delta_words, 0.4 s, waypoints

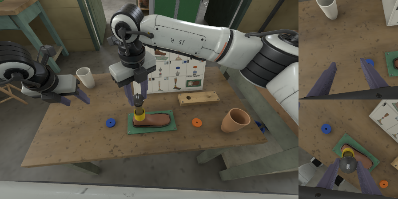R -44 371 288, 0 100 -1, 81 0 59, 46. L -287 398 294, -4 95 32, 99 0 12, 66. Base. Head 2 53. Camera 577, 0 79 61, 100 0 0

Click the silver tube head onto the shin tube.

R down 20 tipaway 0 close 10 L right 0 B500500500 E500500
